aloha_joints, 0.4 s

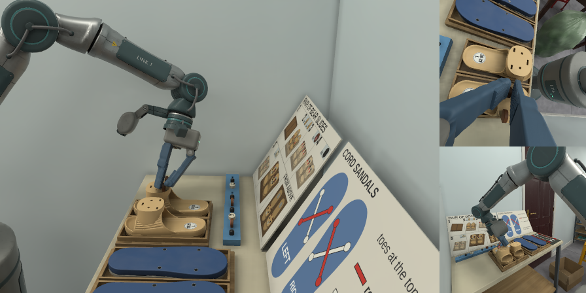R joints 13 32 90 -20 84 -58, 489 -194 99, -47 -24 -85, -73 65 21, 6. Torso joints 44. Base. Camera 111 -1013 517, 52 78 -34, 83 -56 0
[0.230, 0.551, 1.563, -0.347, 1.469, -1.008, 0.07, 0.044, 0.000, 0.000, 0.000]

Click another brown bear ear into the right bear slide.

[0.225, 0.545, 1.572, -0.349, 1.465, -1.010, 0.15, 0.044, 0.000, 0.000, 0.000]
